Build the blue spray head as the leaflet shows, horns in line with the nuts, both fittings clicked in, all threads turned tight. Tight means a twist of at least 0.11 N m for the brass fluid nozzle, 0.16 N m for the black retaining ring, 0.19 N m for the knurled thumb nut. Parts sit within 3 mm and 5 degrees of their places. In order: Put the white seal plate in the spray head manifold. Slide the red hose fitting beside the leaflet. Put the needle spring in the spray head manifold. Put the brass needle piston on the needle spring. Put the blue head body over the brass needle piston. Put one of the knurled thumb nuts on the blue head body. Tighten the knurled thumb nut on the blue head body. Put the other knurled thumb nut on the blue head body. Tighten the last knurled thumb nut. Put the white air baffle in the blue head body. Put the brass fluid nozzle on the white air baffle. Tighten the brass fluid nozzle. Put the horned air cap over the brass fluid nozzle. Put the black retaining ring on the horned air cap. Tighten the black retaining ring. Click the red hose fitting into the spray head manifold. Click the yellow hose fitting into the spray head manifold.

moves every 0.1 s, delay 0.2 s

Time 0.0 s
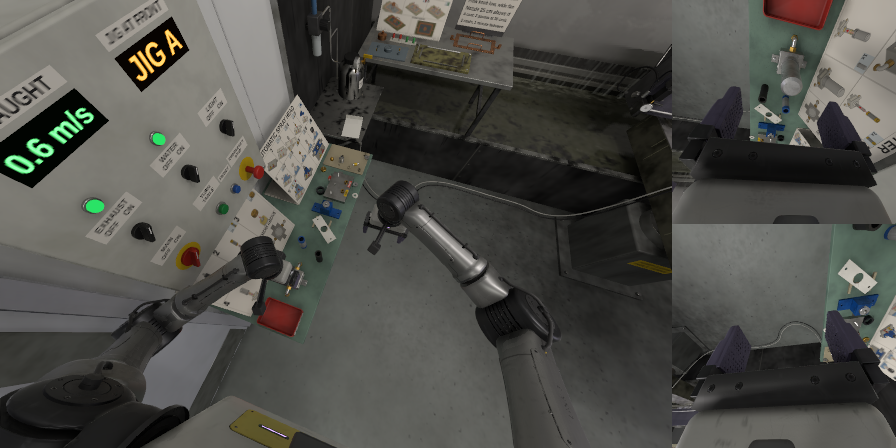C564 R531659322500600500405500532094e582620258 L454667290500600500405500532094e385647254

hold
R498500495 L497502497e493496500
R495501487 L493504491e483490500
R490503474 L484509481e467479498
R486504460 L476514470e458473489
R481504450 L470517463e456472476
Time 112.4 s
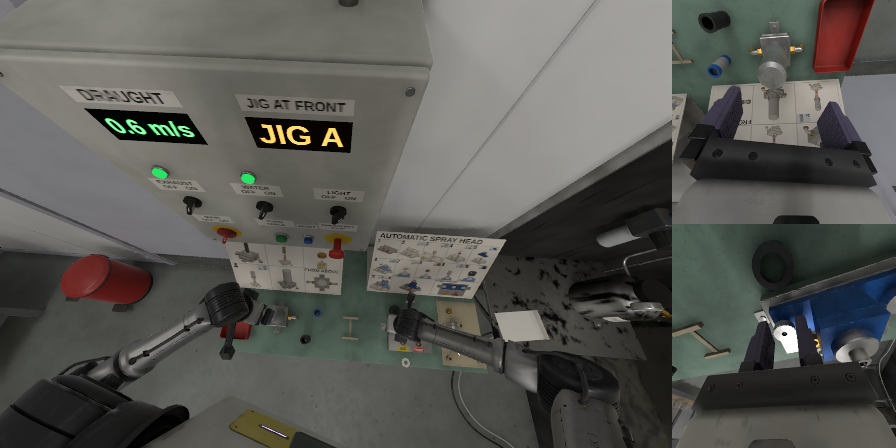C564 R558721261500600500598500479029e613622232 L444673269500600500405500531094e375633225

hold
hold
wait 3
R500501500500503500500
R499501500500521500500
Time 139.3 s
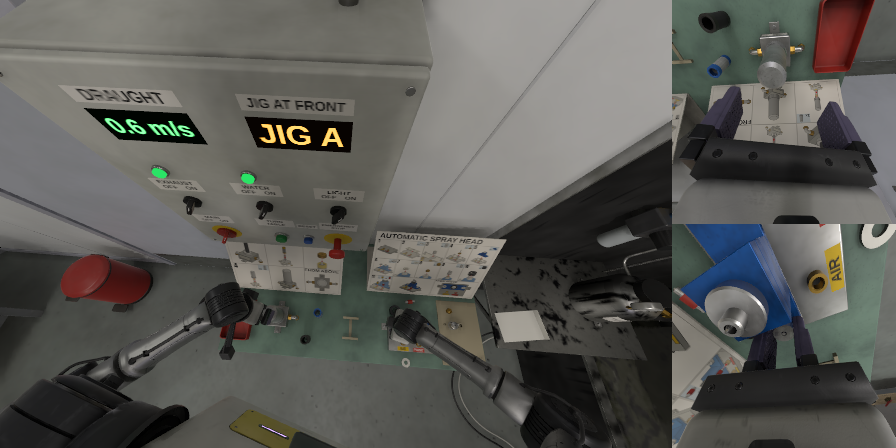C564 R558722261501600500458500409023e609634213 L444673269500600500405500531094e375633225

R500500500500554500500
R500500500500554500500
R499500499500554500500e486511483
R499500499500554500500
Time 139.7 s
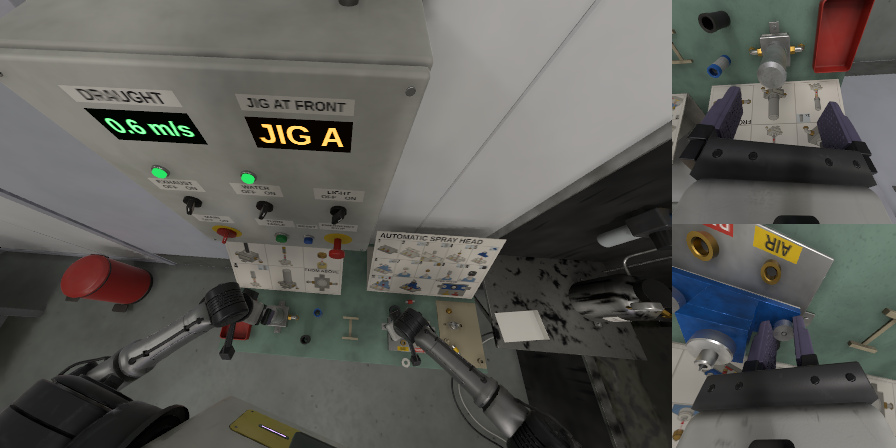C564 R558722261501600500406501465023e604640204 L444673270500600500405500531094e375633225

R499500499500554500500
R499500499500554500500
R499500500500553500500
R499500500500553500500
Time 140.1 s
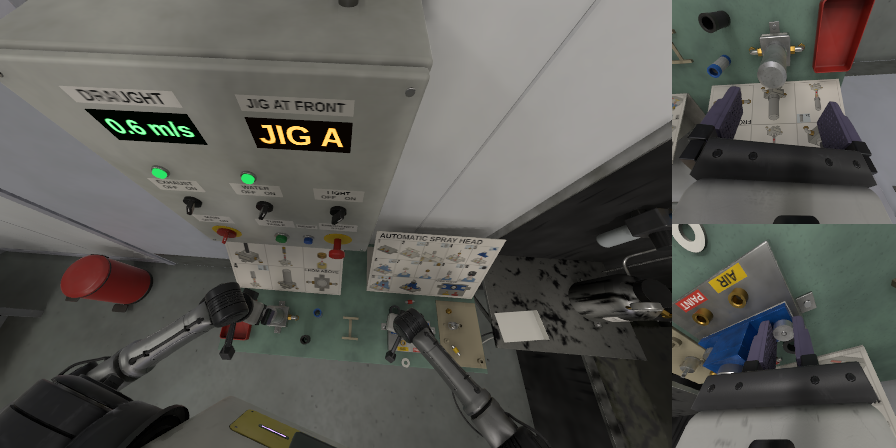C564 R554725254500600499409501543023e593647189 L440675263500600500405500532094e371636220

R499500500500554500500e475511484
R499500500500554500500
R499500500500554500500
R499500500500550500500
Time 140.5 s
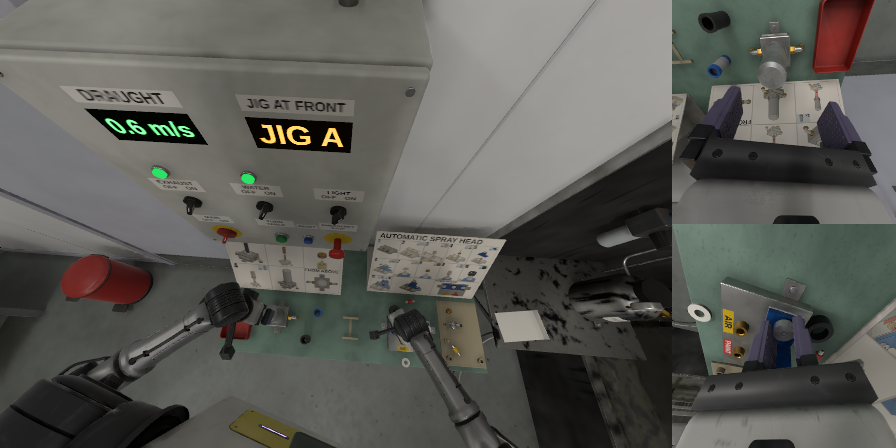C564 R554725254500600499466501594023e583653182 L440675263500600500405500532094e371636220

R499500500500532500500
R499500500500512500510
R499500500500502500504
hold
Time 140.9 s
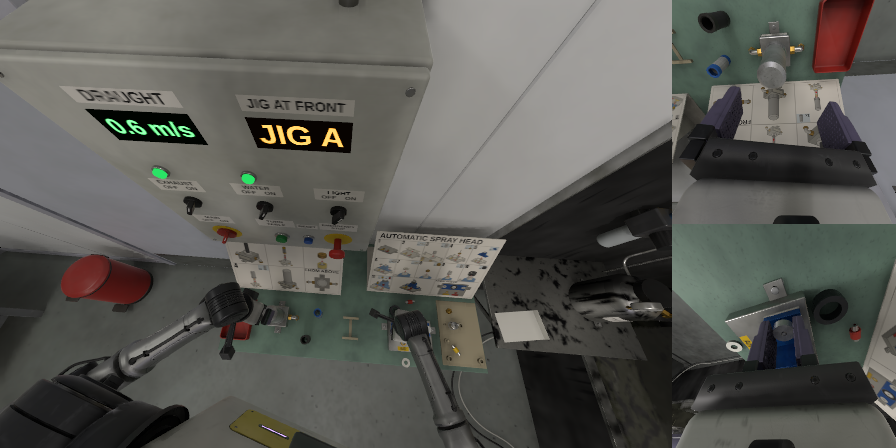C564 R554725254500600499523501597023e571656177 L440676263500600500405500532094e371636220

hold
hold
hold
R500500501500496500500e506498502
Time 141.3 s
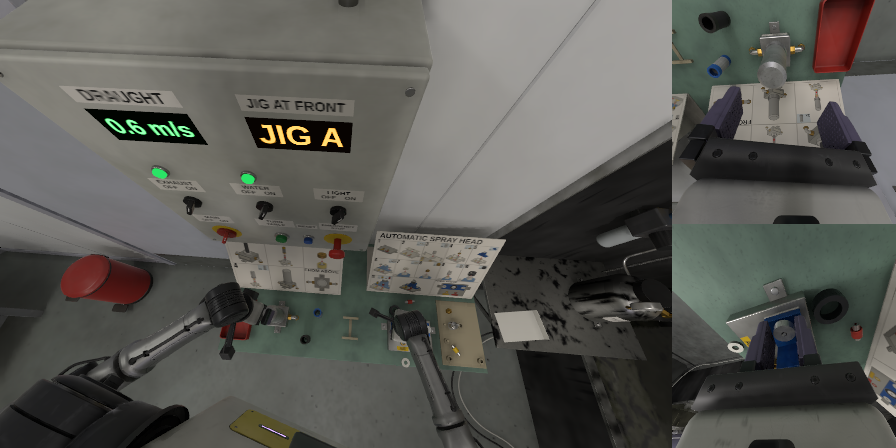C564 R554725253500600499523501597027e570657177 L440676263500600500405500532094e371636220

R500500501500478500500e518495506
R500499500500458500500
R501499500500448501500
R500500500500446501500
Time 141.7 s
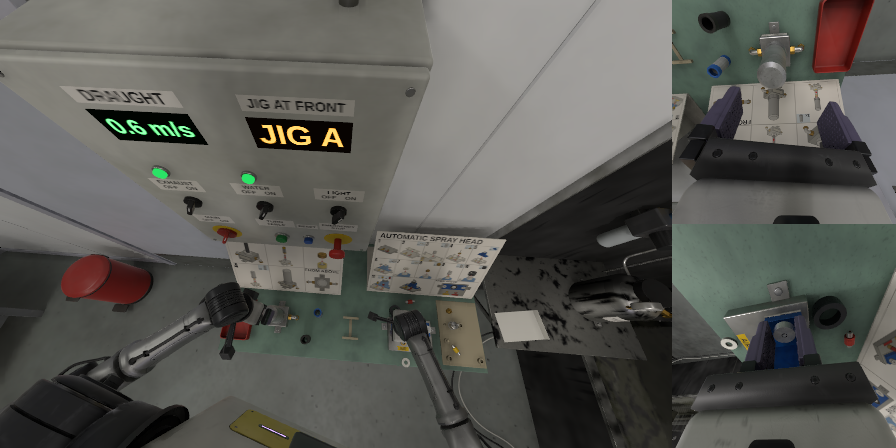C564 R554725254500600499502501600027e573656178 L440676263500600500405500532094e371636220

R500500500500446500500e530487518
R500500500500446500500
R501500500500446501500
R500500500500446501500
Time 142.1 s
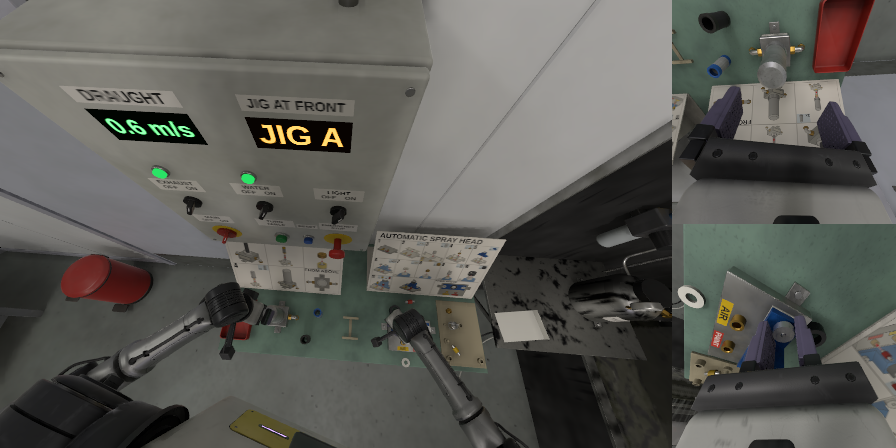C564 R554725254501600499431501572027e586651184 L440676263500600500405500532094e371636220

R500500500500446500500
R500500501500446500500
R500500500500446500500
R500500500500446500500e517486521
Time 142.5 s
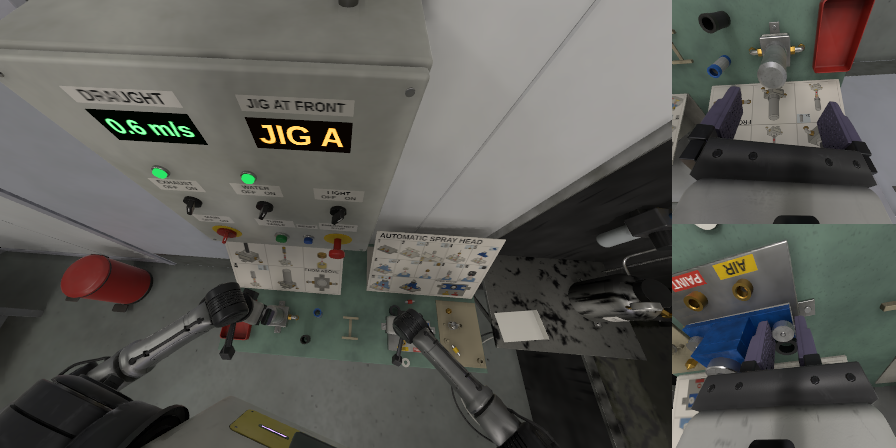C564 R554725254501600500400501502027e595646191 L440676263500600500405500532094e371636220

R500500500500446500500
R500499501500447500500
R500499500499446500500
R500500500499446500500
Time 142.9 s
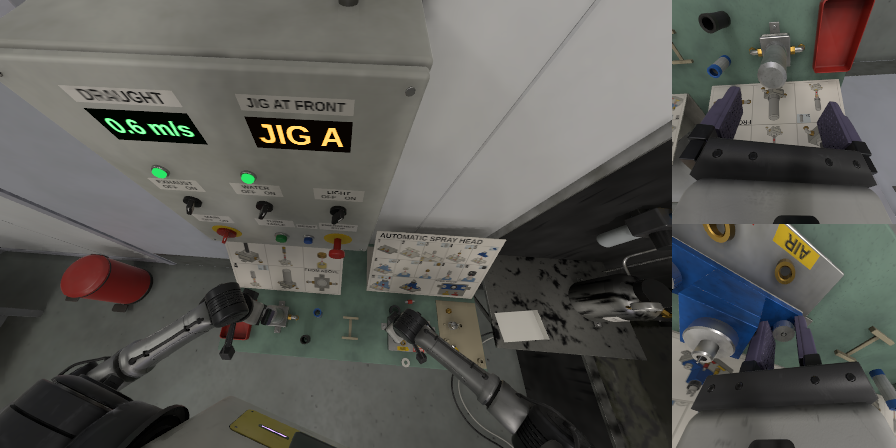C564 R558722261501600501428501430027e606638207 L444673270500600500405500531094e375633225

R501500500500446501500
R500500500500446501500
R500500500500446500500
R499500501500446500500e505485524
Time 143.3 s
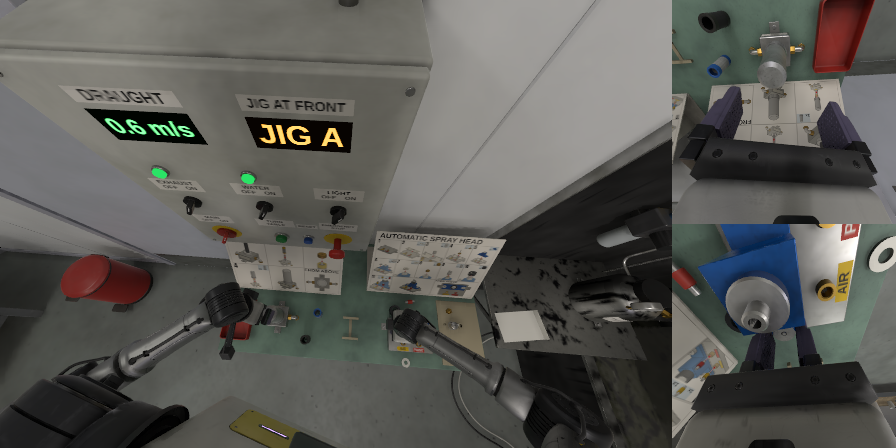C564 R558722261500600500499500400027e610633215 L444673270500600500405500531094e375633225

R500500500500446500500
R501500500500450500500
R500500499500468500500
R499499500500487500500
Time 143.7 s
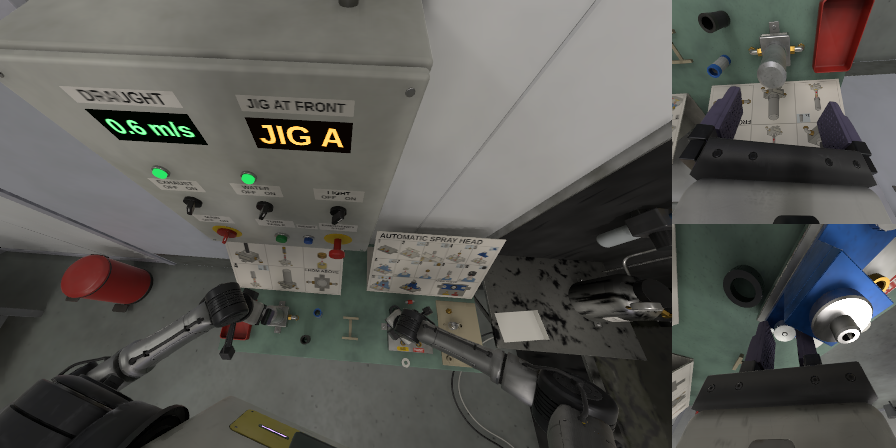C564 R554725254500600500569500428027e608630217 L440676263500600500405500532094e371636220

hold
hold
hold
R500500500500501500485
hold
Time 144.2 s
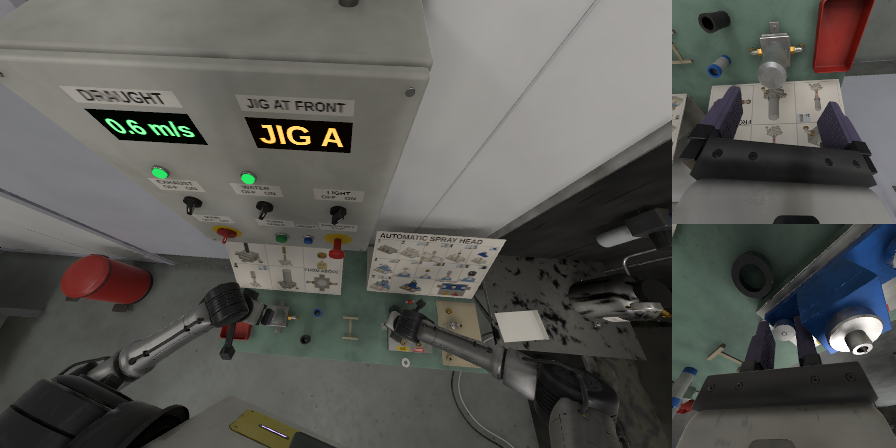C564 R554725254500600500582500443027e608627220 L440676263500600500405500532094e371636220

hold
hold
R499500500500503500500
R499500500500521500500
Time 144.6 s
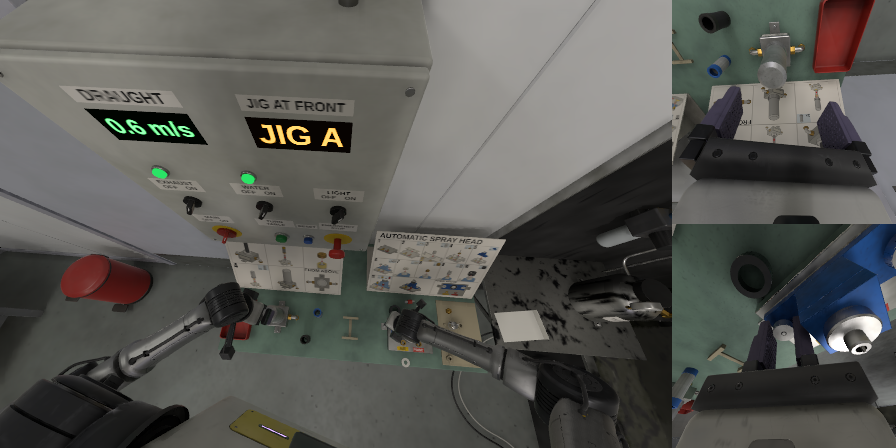C564 R554725254500600500582500442024e608627220 L440676263500600500405500532094e371636220

R499500500500541500500
R499500500500552500500
R499500500500554500500
R500500500500554500500
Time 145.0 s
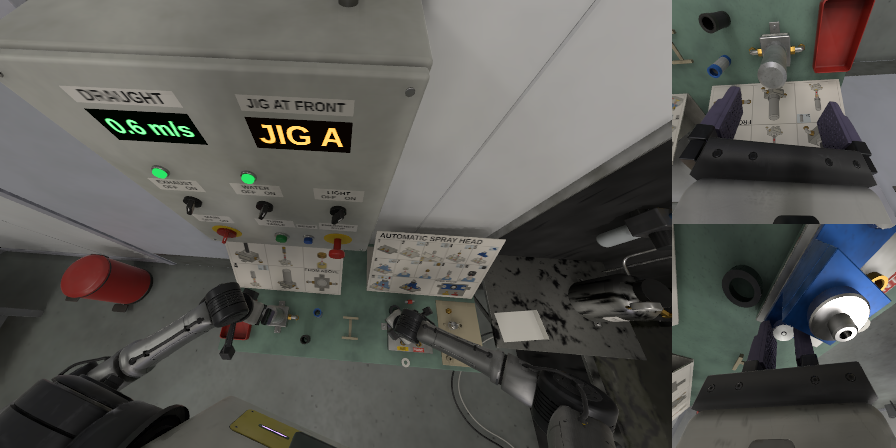C564 R554725254500600500554500416023e608630217 L440676263500600500405500532094e371636220

R500500500500554501500e494512482
R500500500500554501500
R500500500500554500500
R499500500500553500500
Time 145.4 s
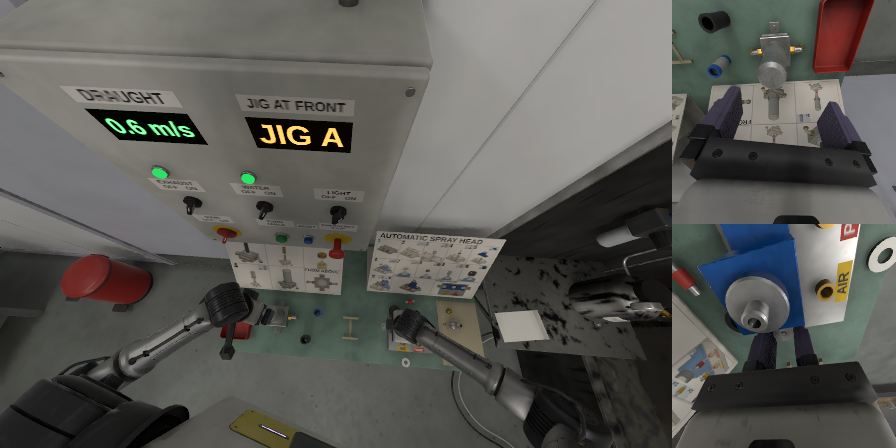C564 R554725254500600500478500402023e606635208 L440676263500600500405500532094e371636220

R499500500500553500500
R499500500500554500500
R499500500500554500500
R499500500500553500500e487511483
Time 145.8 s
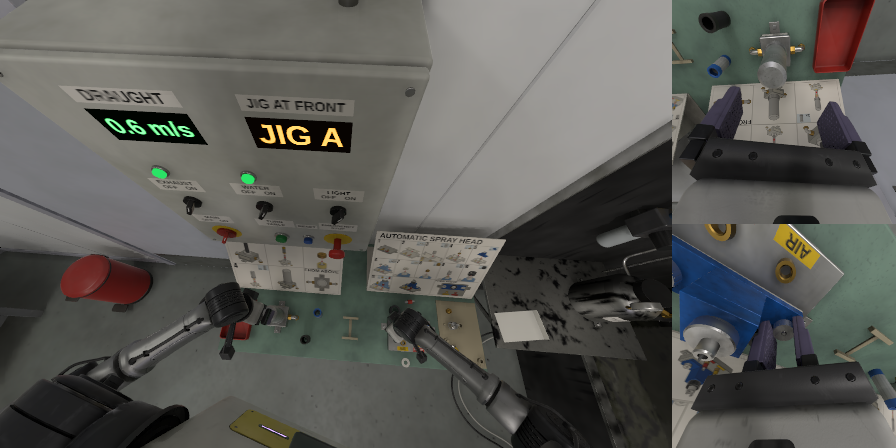C564 R558722261500600500416500445023e606638207 L444673270500600500405500531094e375633225

R499500499500551500500
R499500499500537500500
R499500499500523500500
R499500499500515500500
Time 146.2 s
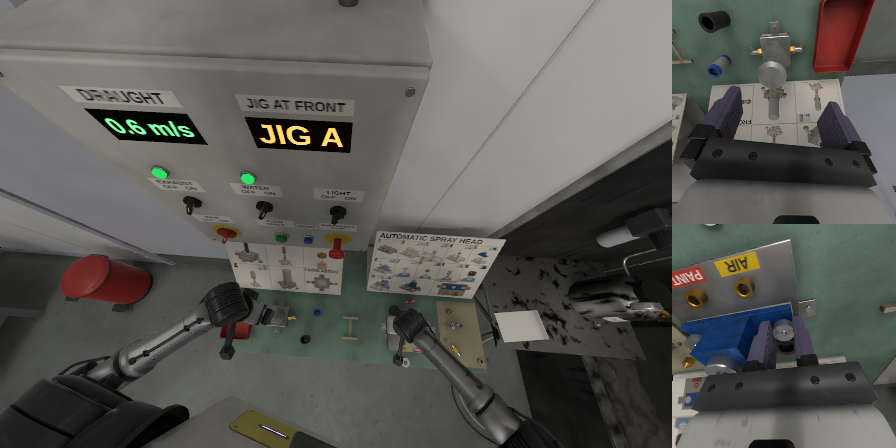C564 R558722261500600500401500516023e600643199 L444673270500600500405500531094e375633225

R499500499500513500500
R499500499500513500500
R499500499500514501500
R499500499500514501500
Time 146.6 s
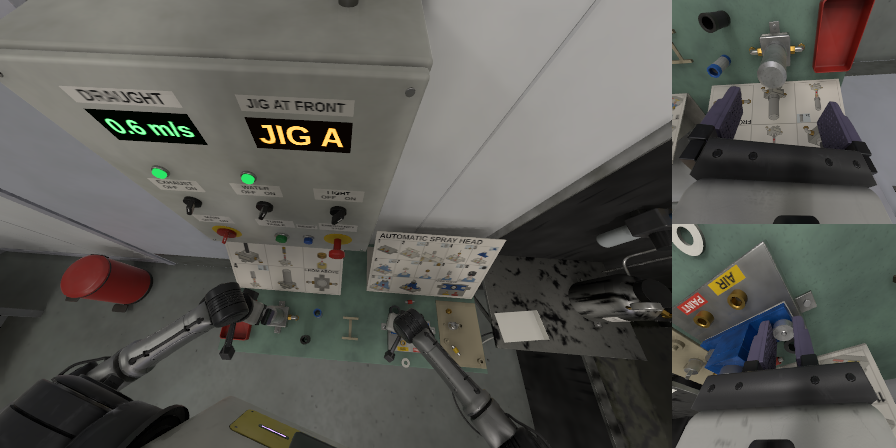C564 R554725254500600500408500539023e593648189 L440675263500600500405500532094e371636220

R499500499500513500500
R499500499500513500500
R499500499499513500500
R499500500499513500500
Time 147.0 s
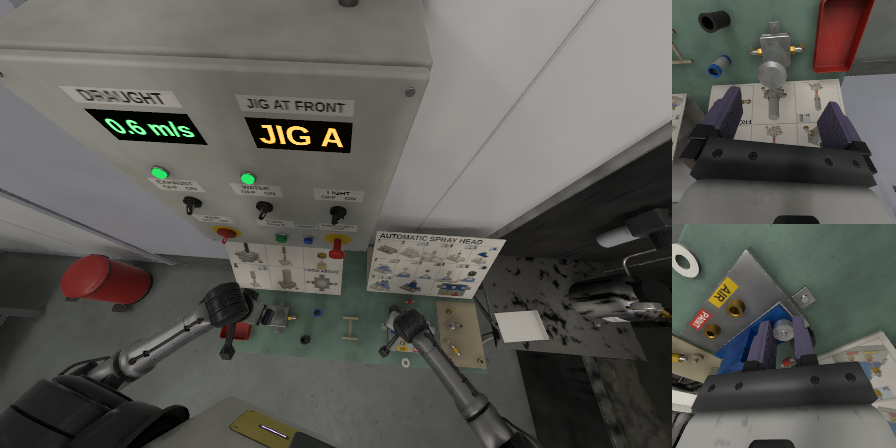C564 R558722261500600500417500556023e595646194 L444673270500600500405500531094e375633225

R499500500500514500500
R499500500500514500500
R498500500500513500500
R498500500500513500500e496502498
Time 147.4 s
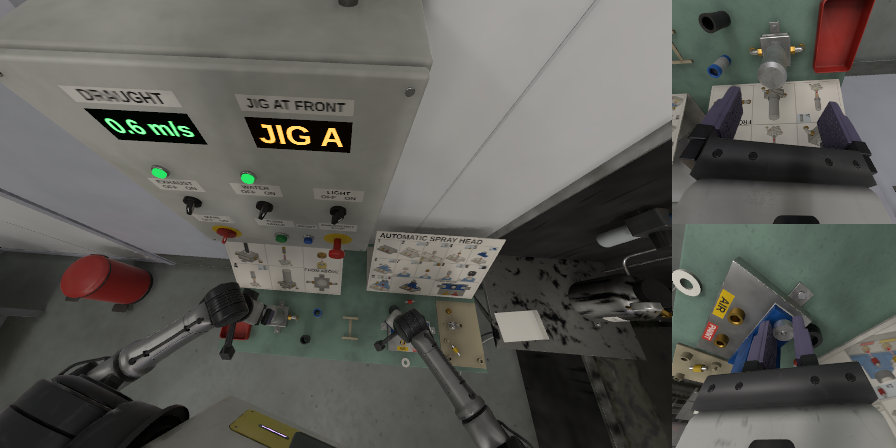C564 R558722261500600500430500572023e592648192 L444673270500600500405500531094e375633225

R498500500500514500500
R498500500500514501500
R498500500500513501500
R499500500500510500500
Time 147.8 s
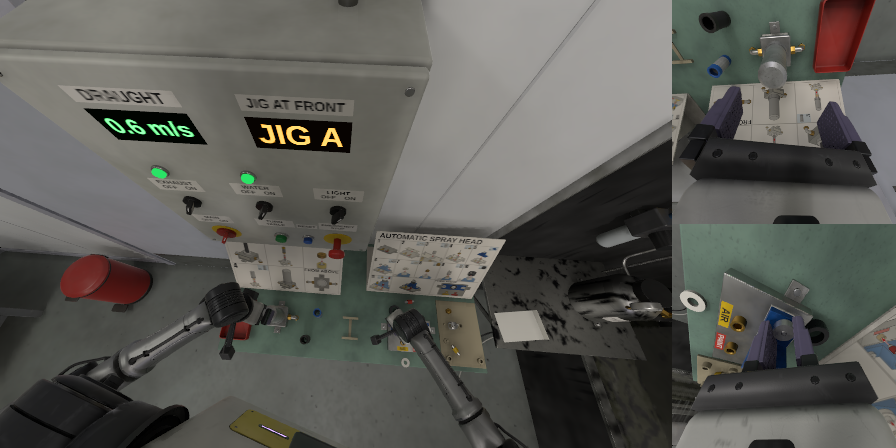C564 R558722261500600499445501584023e590649191 L444673270500600500405500531094e375633225

R499500500500507500500
R499500500500505500500
R499500500500505500500
R499500500500505500500
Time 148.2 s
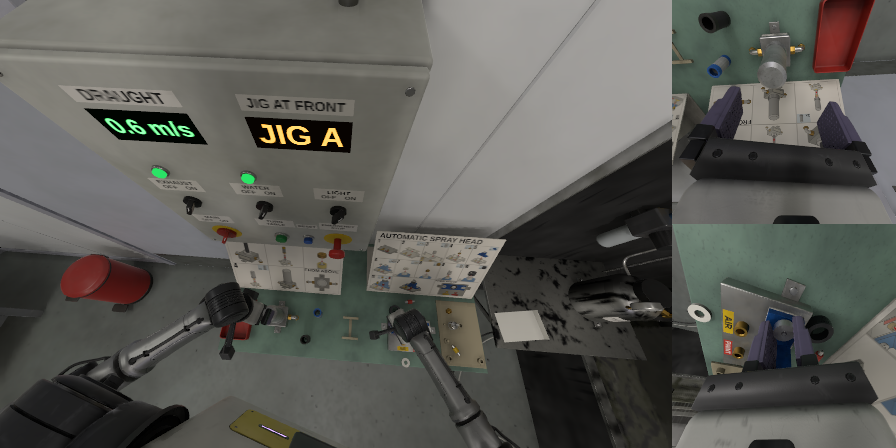C564 R558722261500600499457500590023e588650189 L444673269500600500405500531094e375633225

R499500500500506500500
R500500500500500500500
hold
hold
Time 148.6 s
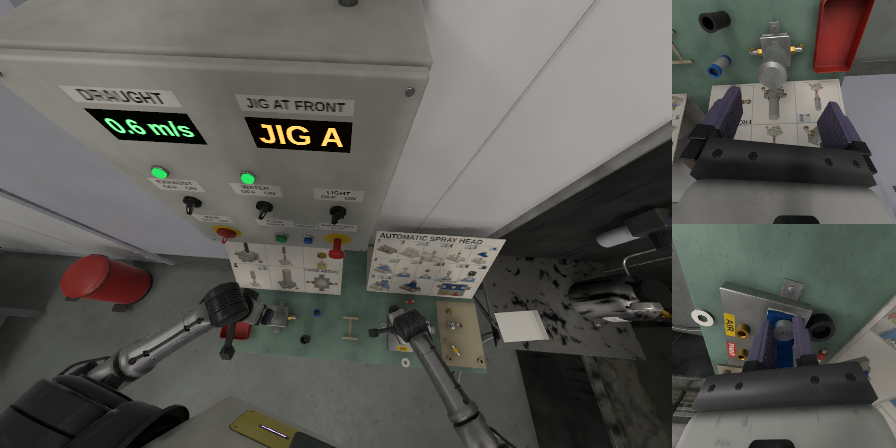C564 R558722261500600499463501593023e586650189 L444673270500600500405500531094e375633225

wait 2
R500500500500501500500
R500500500500506500500
R500500500500513500500
R500500500500517500500
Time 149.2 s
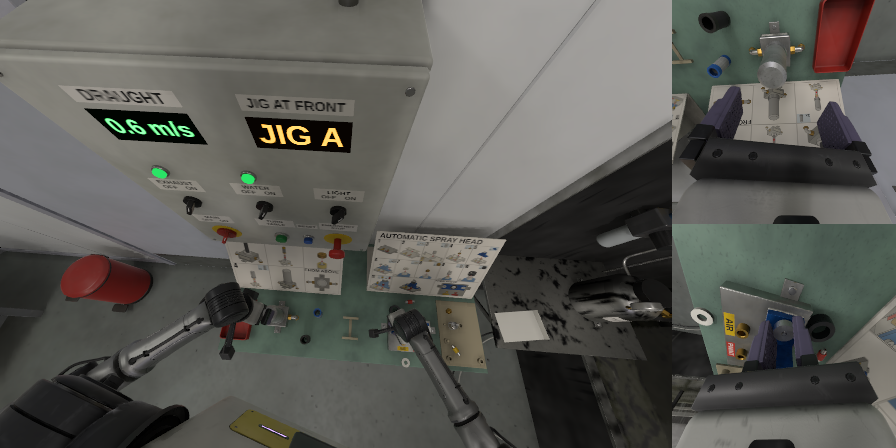C564 R558722261500600499461501592023e587650189 L444673270500600500405500531094e375633225

R500500500500517500500
R500500500500511500500
hold
R500500500
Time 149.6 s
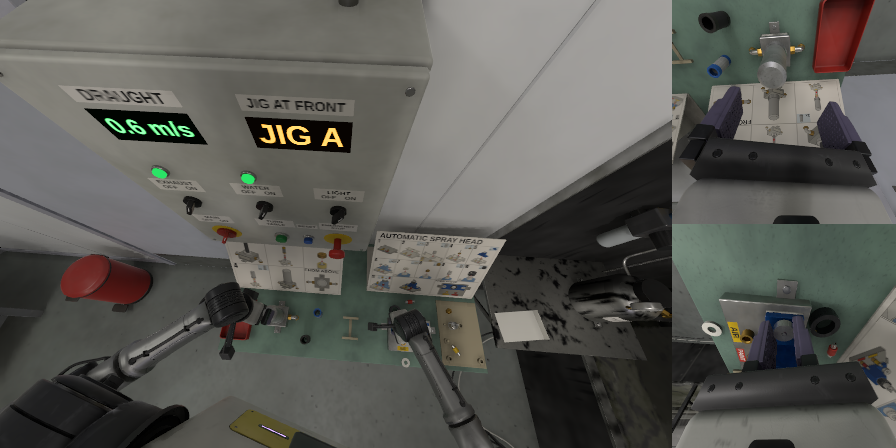C564 R558722261500600499481501598023e583652187 L444673269500600500405500531094e375633225

R500500500500501500511
hold
hold
hold
hold
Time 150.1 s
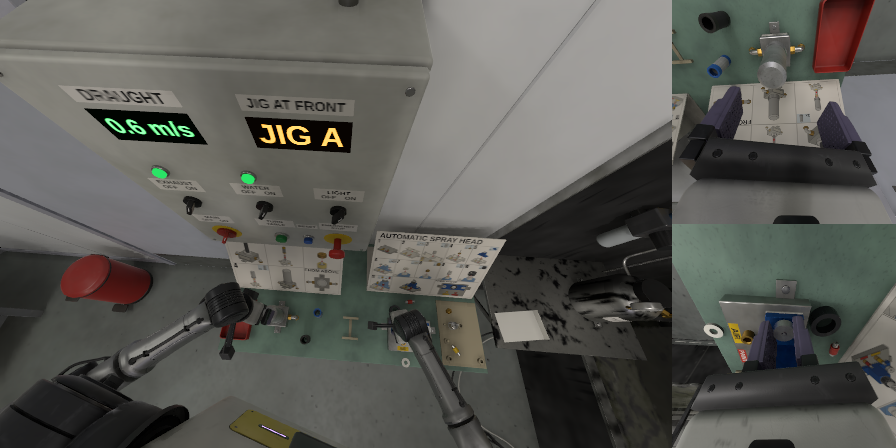C564 R558722261500600499483501598024e583652187 L444673270500600500405500531094e375633225

hold
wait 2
R500494500
R500486500
R501476498500498500500
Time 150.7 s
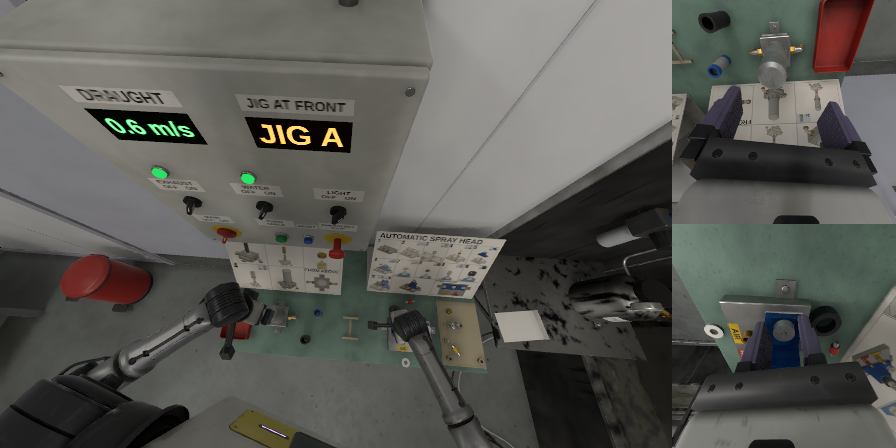C564 R558722261500600499483501599034e583652187 L444673269500600500405500531094e375633225

R502471494500494500506
R505476484500483500500e525488489
R508486472500471500500e534482485
R511501463500462500500e537477482
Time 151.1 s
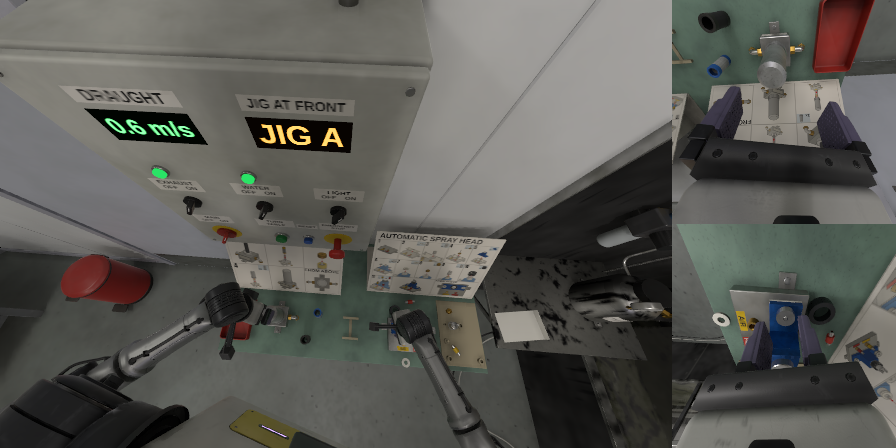C564 R558713260500600500480500598034e586650185 L444673270500600500405500531094e375633225

R512514458500457500500
R511525458500457500500
R511529461500460500500
R509528470500469501500
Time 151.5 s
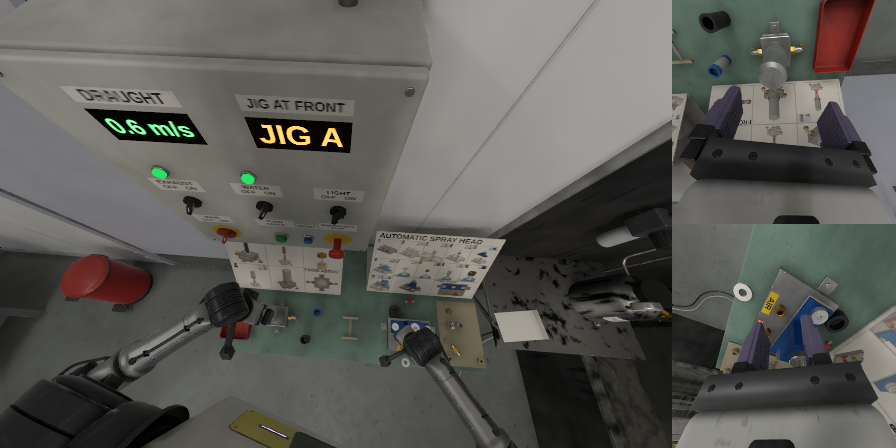C564 R558715239500600500435500576040e595644170 L440676263500600500405500532094e371636220

R506523480500479501500
R502516490500489500500
R500509497
hold
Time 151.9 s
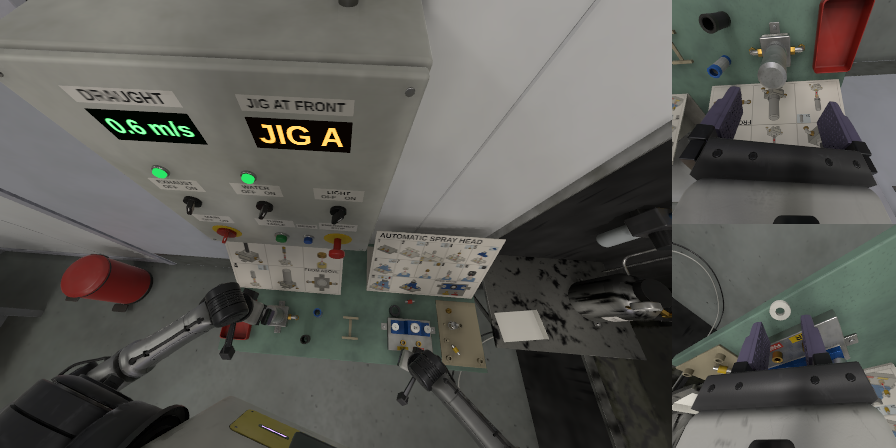C564 R562726226500600500408500539040e601639167 L440676263500600500405500532094e371636220

R501501501500500500500
hold
R500500500
hold
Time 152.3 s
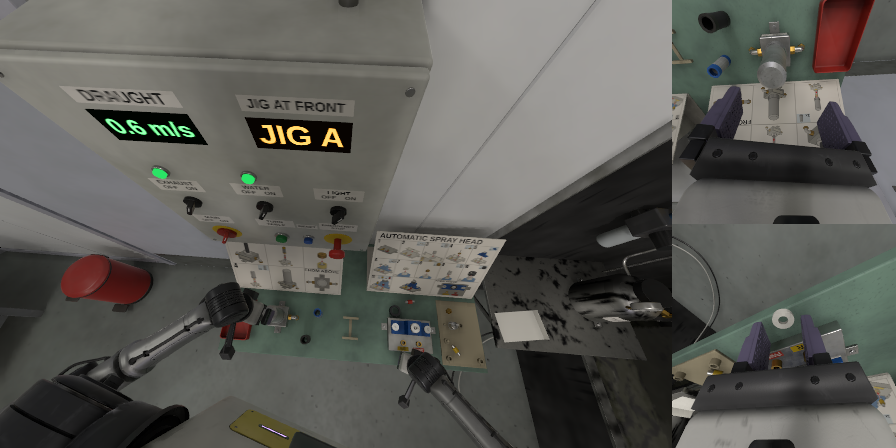C564 R562729225500600500407500536040e601640167 L440676263500600500405500532094e371636220

R500504500
R500508500
R500512500
R501514499
R501511499
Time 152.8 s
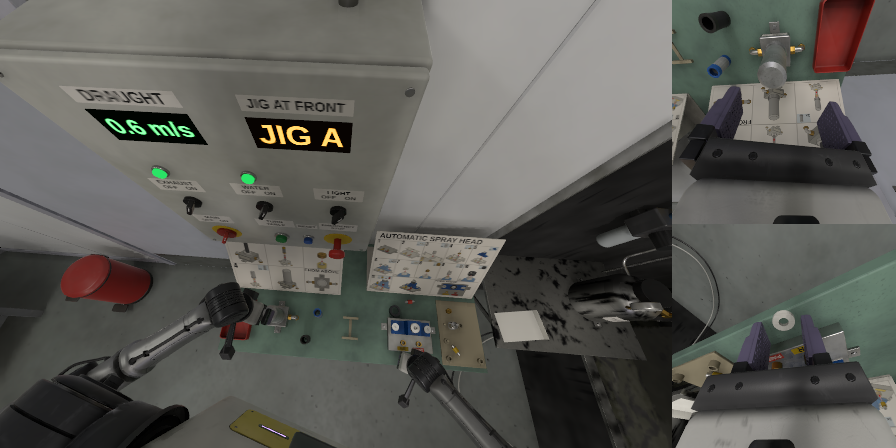C564 R562730225500600500407500536040e600640167 L440676263500600500405500532094e371636220

R500507500
hold
hold
hold
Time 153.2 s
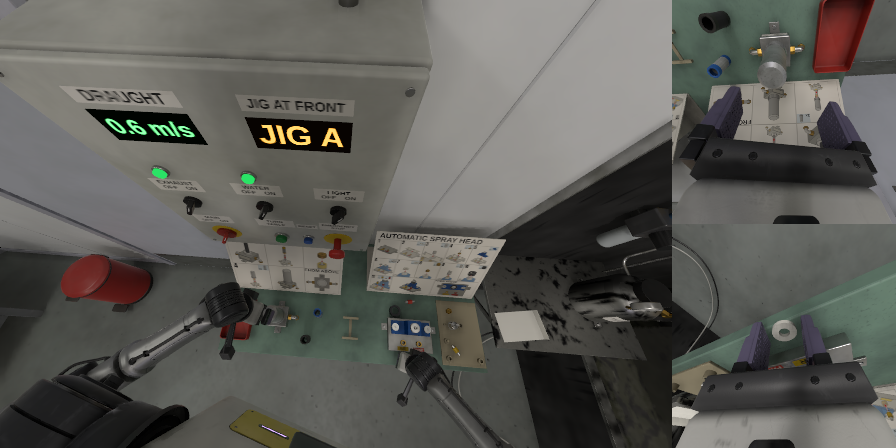C564 R562735225500600500407500536040e598642168 L440676263500600500405500532094e371636220

R501500500500500500476
hold
R500500500
hold
hold
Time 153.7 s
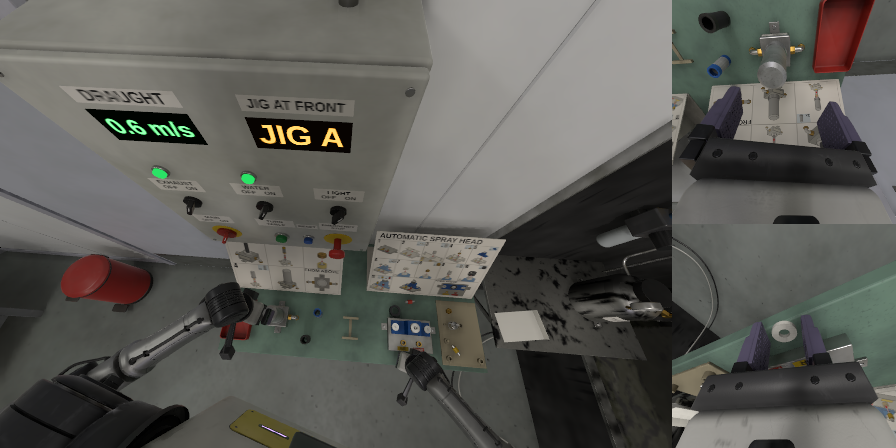C564 R562735225500600500407500536038e598642168 L440676263500600500405500532094e371636220

hold
hold
hold
R500493500
R500484501
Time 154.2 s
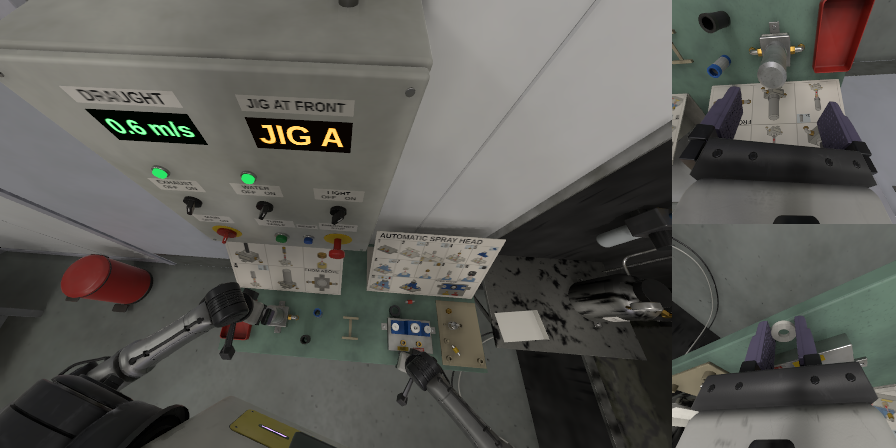C564 R562735225500600500407500536027e598642168 L440676263500600500405500532094e371636220

R502472508
R504463516e516490507
R507459528
R508459537
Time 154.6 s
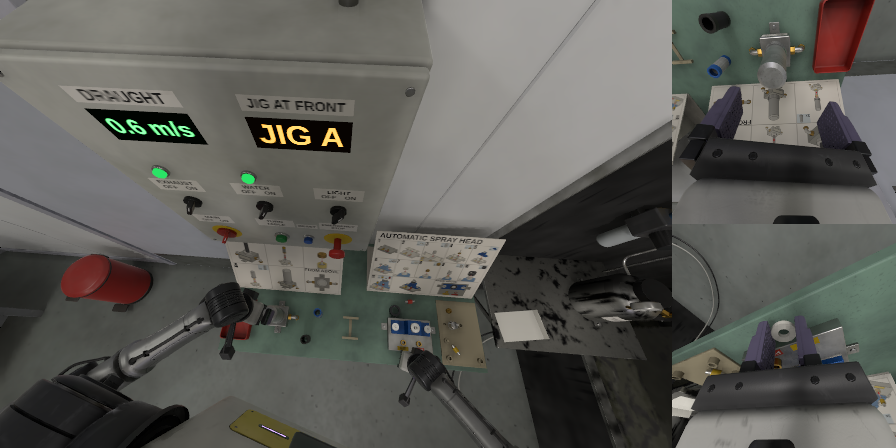C564 R563727227500600500407500536027e601640168 L440676263500600500405500532094e371636220

R509462543
R509468544
R508481538
R506493529
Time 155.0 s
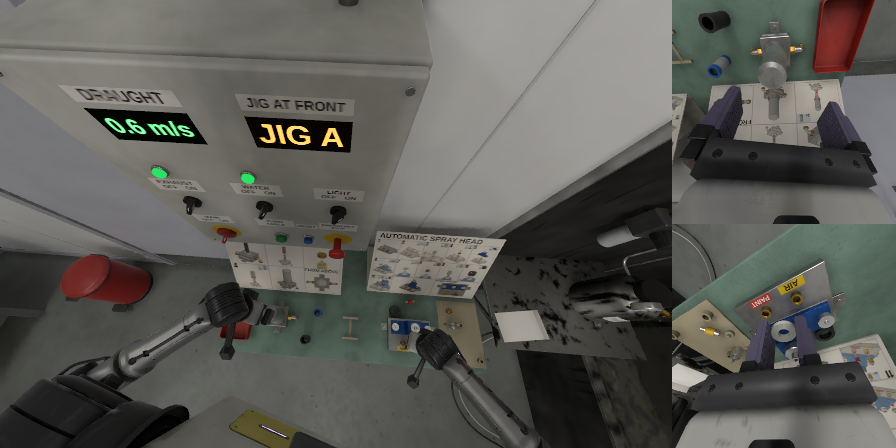C564 R570708249500600500406500535027e611634182 L444673269500600500405500531094e375633225

R504502516
R501505507
hold
R500501500500500500500
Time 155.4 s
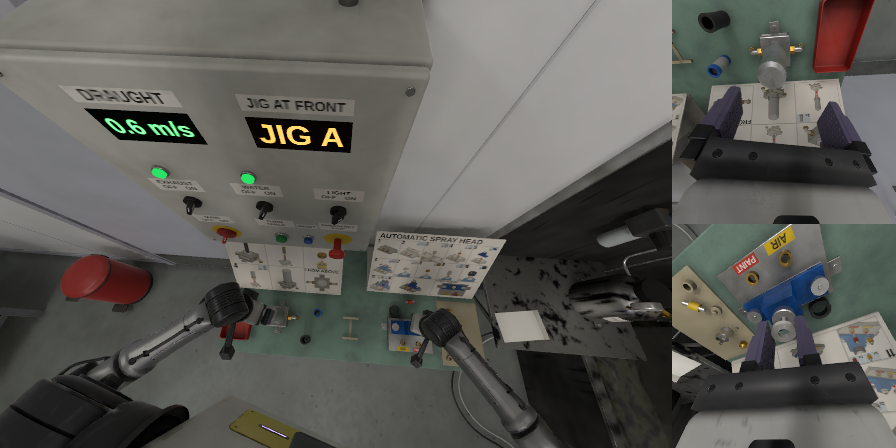C564 R572705260500600500406500535027e611635191 L444673270500600500405500531094e375633225

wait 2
R500501500
R500503500
R500505500
R500505500
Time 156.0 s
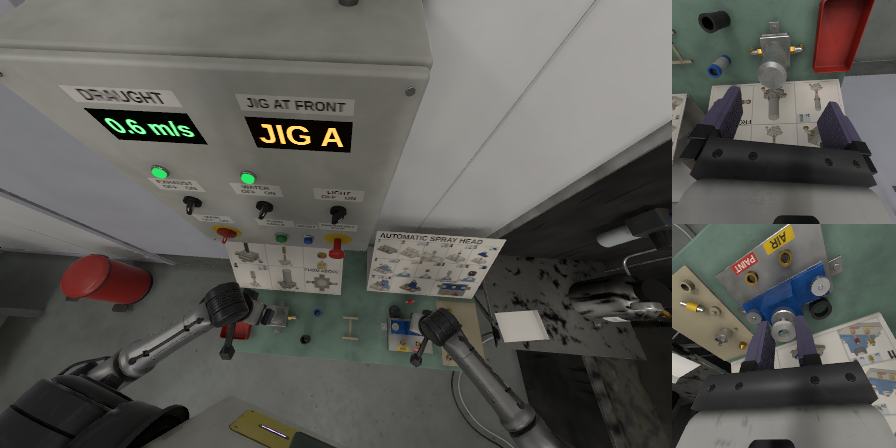C564 R572706260500600500406500535027e610636191 L444673269500600500405500531094e375633225

R500505500
R500505500
R500506500
R500506500
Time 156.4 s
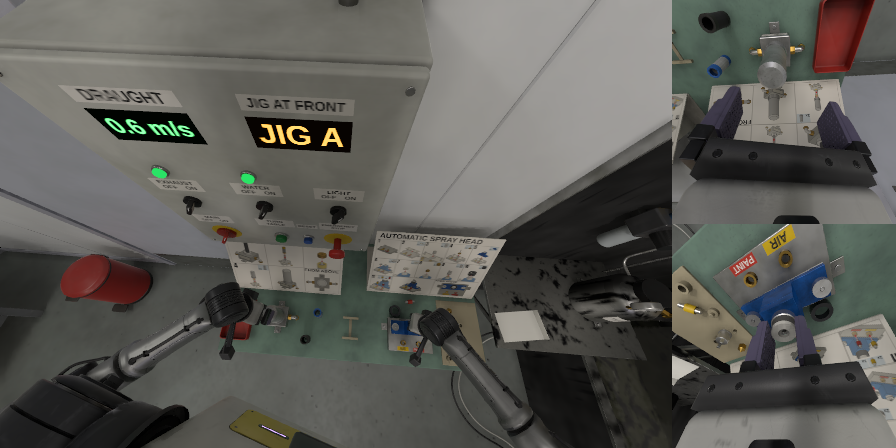C564 R573708260500600500406500535027e609636191 L444673269500600500405500531094e375633225

R499504500
hold
hold
hold
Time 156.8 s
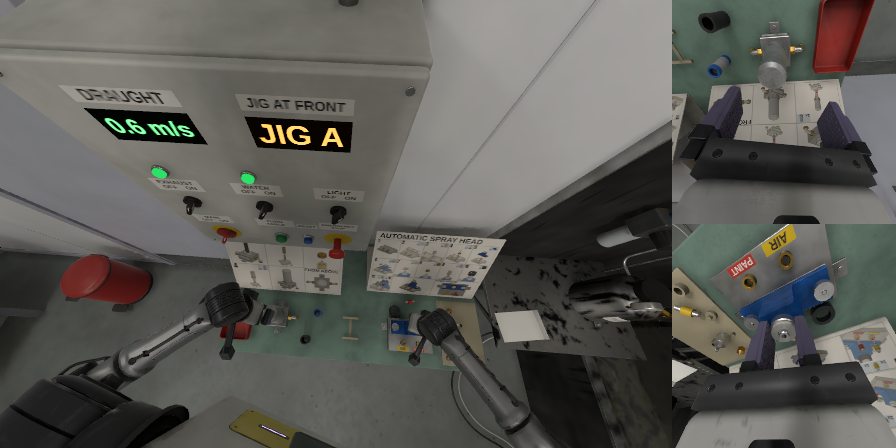C564 R572710260500600500406500535027e609637191 L444673269500600500405500531094e375633225

R500501499500500500511
hold
hold
hold
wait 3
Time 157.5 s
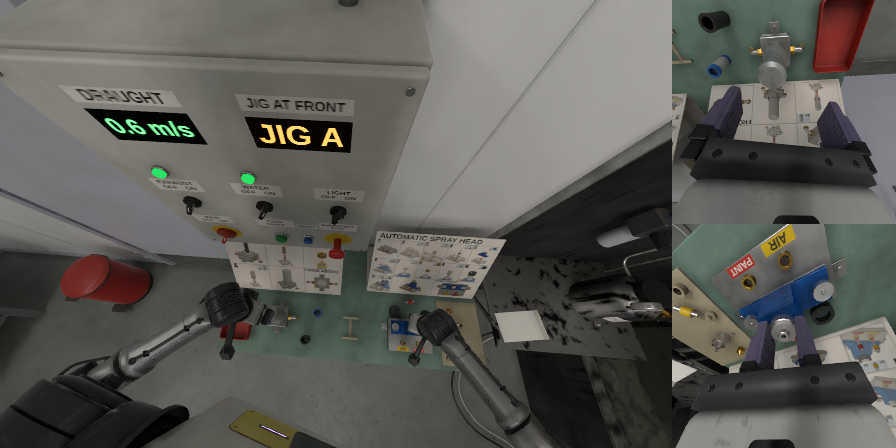C564 R572710260500600500406500535031e609637191 L444673270500600500405500531094e375633225

hold
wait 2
R500493501
R501487501500499500500
R507482503500494500500
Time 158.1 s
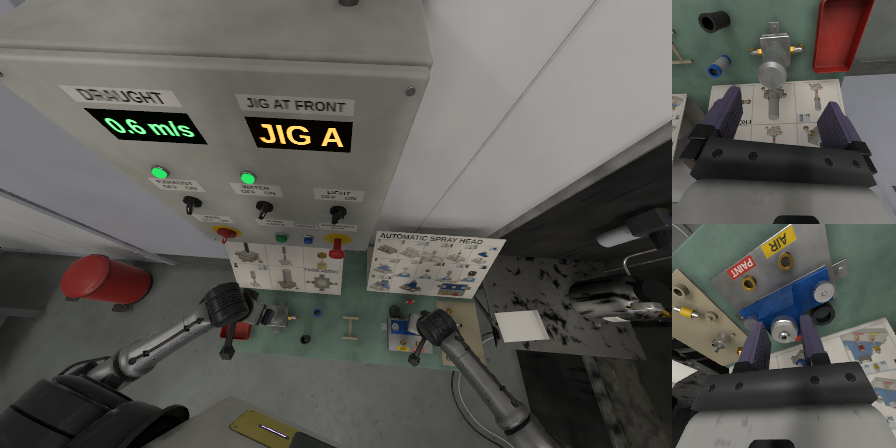C564 R572710260500600500406500535038e609637191 L444673269500600500405500531094e375633225

R514482505500486500500
R526490510500474500500
R535502513500464500497
R542513515500459500500
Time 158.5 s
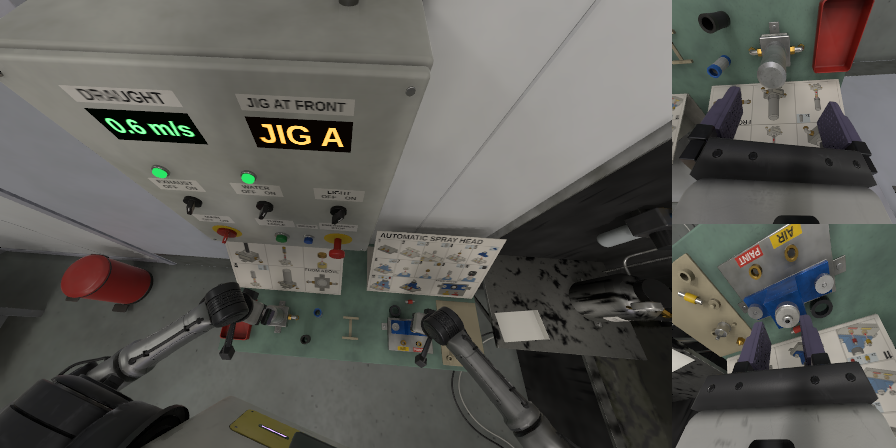C564 R575704261500600500403500526038e613634192 L444673269500600500405500531094e375633225

R544519516500457500500
R543521516500456500500
R543522516500456500500
R541523515500457500500
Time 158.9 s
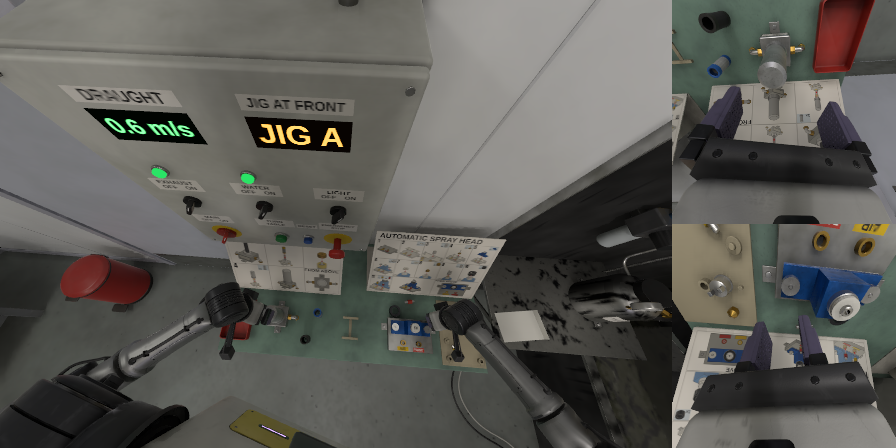C564 R591708267500600500405500470035e619627198 L444673269500600500405500531094e375633225

R538523514501461500500
R528522511501470500500
R518519507500480499500
R508514503500490499500
